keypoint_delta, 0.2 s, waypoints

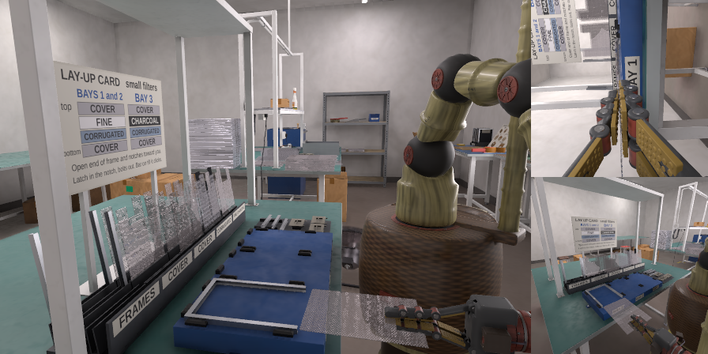R 224 355 566, -96 2 27, 2 100 -1, 0. Base. Camera 1152, 0 17 98, 100 2 0

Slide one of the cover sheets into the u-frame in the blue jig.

R493500500 B500500500
